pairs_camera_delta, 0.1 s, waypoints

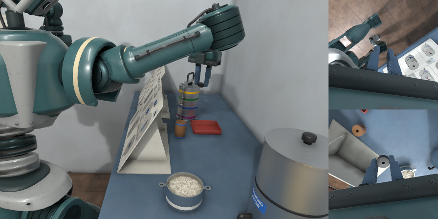R 143 -102 862, -5 92 38, 84 25 -49, 26. L -418 -168 892, -5 93 37, 80 -19 57, 18. Base. Camera 521, 5 -93 -38

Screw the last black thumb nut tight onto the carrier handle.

R: position x=-1 y=+1 z=+2 rotation rx=-0.4 ry=+0.0 rz=+0.0 grip=-12 | L: position x=+0 y=+0 z=+2 rotation rx=-0.2 ry=+0.0 rz=+0.0 | base forward=+79 left=+15 turn_left=+3.3
